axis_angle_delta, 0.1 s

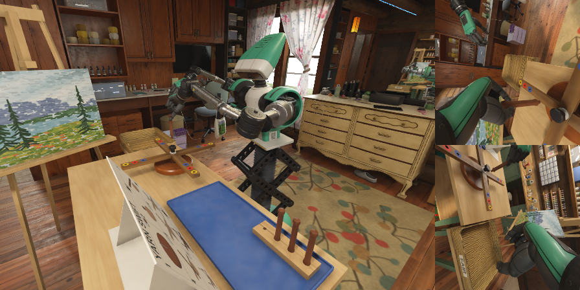R 438 -391 278, 37 -34 -86, 69 72 1, 53, tips 15 13 124, 21 80 126, 4 81 125, -12 81 122, -27 83 109. L 548 -23 251, 54 -8 -84, 17 99 1, 4, tips 15 -34 124, 16 -61 125, 7 -45 62, -10 -43 56, -22 -42 51. Base. Camera 707 1015 536, -34 -86 -39, -93 37 1

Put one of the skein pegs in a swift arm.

right position: 0.0 0.0 0.0; rotation: 0.87 -0.27 0.42 0.1; gripper: 5.3; thumb: 0.0 0.0 -0.1; middle: 0.0 0.0 0.0; ring: 0.0 0.0 0.0; little: 0.0 -0.1 0.0
left position: 2.0 -5.0 -0.7; rotation: -0.06 -0.13 -0.99 3.0; gripper: 0.0; thumb: 0.1 -0.6 -0.2; index: 0.1 0.6 -0.2; middle: 0.0 0.0 0.0; ring: 0.0 0.0 0.0; little: 0.1 0.1 0.1
base: 0.0 0.0 0.0
